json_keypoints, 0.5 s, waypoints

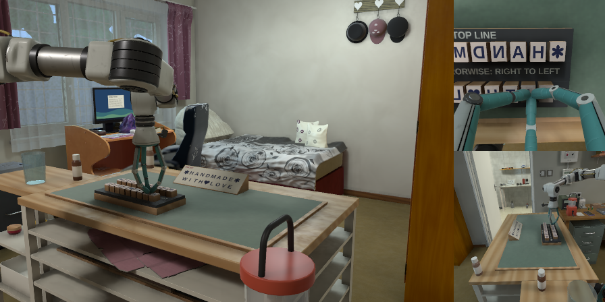R 218 -549 73, 1 -1 -100, -96 -29 -1, 1, tips 0 -5 199, 7 6 199, -4 6 199. Base. Camera -964 -632 398, 98 -14 -17, -14 -99 0
{"arm": {"points": [217.3, -548.1, 193.0, 228.5, -546.0, 73.0, 208.1, -552.0, 72.9], "thumb": [0.0, -4.8, 199.1], "index": [7.0, 5.9, 198.9], "middle": [-4.4, 5.8, 198.9]}, "base": [0.0, 0.0, 0.000]}

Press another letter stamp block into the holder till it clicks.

{"arm": {"points": [235.8, -529.5, 192.6, 245.5, -526.6, 72.6, 226.2, -532.3, 72.6], "thumb": [0.0, -7.6, 199.3], "index": [4.9, 3.1, 199.8], "middle": [-5.0, 3.2, 199.9]}, "base": [0.2, -0.2, 0.000]}
